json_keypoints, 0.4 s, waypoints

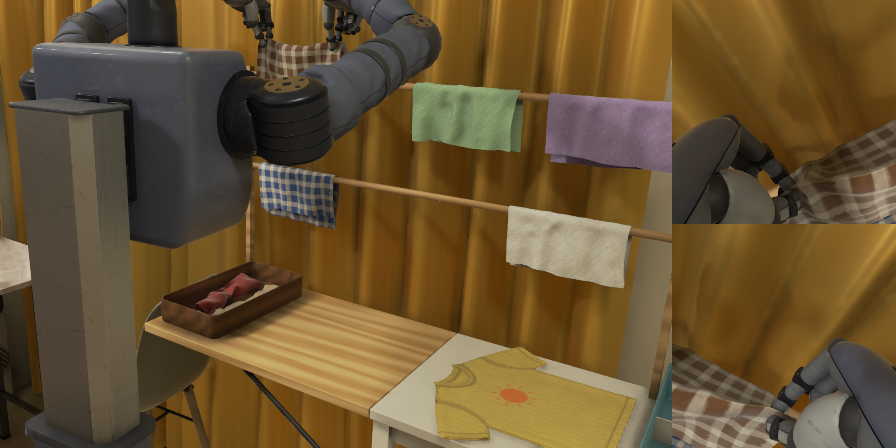R 640 5 656, 22 18 -96, 97 -12 20, 0, tips 16 40 124, 18 55 125, 7 45 63, -10 43 56, -22 42 51. L 663 204 656, 17 -23 -96, -97 11 -20, 0, tips 15 -40 124, 16 -54 125, 7 -45 63, -10 -43 56, -22 -42 51. Base. Camera -715 -689 680, 86 43 -28, 46 -89 4
{"right": {"points": [613.5, -17.3, 770.9, 629.9, 6.0, 653.9, 649.4, 3.7, 657.9], "thumb": [16.1, 40.0, 123.8], "index": [17.6, 54.7, 125.3], "middle": [6.7, 44.7, 62.9], "ring": [-9.9, 42.7, 56.1], "little": [-22.1, 41.7, 50.7]}, "left": {"points": [642.0, 231.3, 770.5, 653.0, 205.2, 653.5, 672.5, 203.1, 657.5], "thumb": [15.0, -39.8, 123.6], "index": [16.3, -54.2, 124.8], "middle": [6.6, -44.7, 62.7], "ring": [-9.9, -43.1, 56.1], "little": [-21.9, -41.6, 50.8]}, "base": [0.0, 0.0, 0.000]}

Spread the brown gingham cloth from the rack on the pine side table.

{"right": {"points": [589.7, -17.1, 762.4, 606.3, 6.5, 645.5, 625.7, 4.3, 649.5], "thumb": [16.4, 53.1, 119.0], "index": [19.2, 39.8, 119.2], "middle": [6.7, 44.8, 62.8], "ring": [-10.0, 42.8, 56.0], "little": [-21.8, 41.7, 50.6]}, "left": {"points": [618.5, 231.5, 761.5, 629.2, 205.3, 644.4, 648.7, 203.2, 648.4], "thumb": [16.5, -53.7, 118.5], "index": [18.4, -41.1, 119.6], "middle": [6.5, -44.7, 63.5], "ring": [-10.0, -43.2, 56.3], "little": [-21.3, -41.9, 51.4]}}
